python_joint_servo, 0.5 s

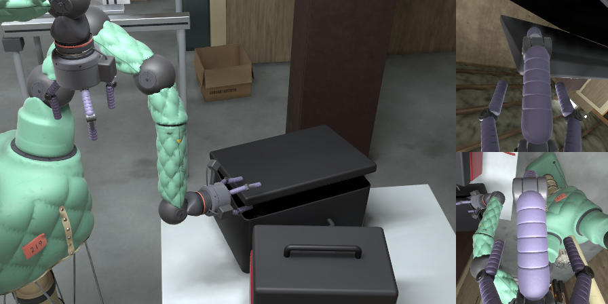R joints -39 12 12 76 -16 93 40, 419 6 1528, 0 0 -100, 0 -100 0, 102. L joints 24 25 74 68 -131 89 37, 445 472 1048, 29 93 -21, -63 2 -78, 82. Torso joints 456. Camera 1192 -529 2167, -50 61 -62, 77 63 0
right.servo_j([-0.684, 0.210, 0.201, 1.330, -0.271, 1.624, 0.700])
right.gripper.move(0.102)
left.servo_j([0.411, 0.442, 1.287, 1.190, -2.287, 1.547, 0.649])
left.gripper.move(0.082)
torso.move(0.456)

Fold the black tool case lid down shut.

right.servo_j([-0.683, 0.211, 0.201, 1.329, -0.271, 1.625, 0.699])
left.servo_j([0.398, 0.674, 1.217, 1.027, -2.263, 1.583, 0.503])
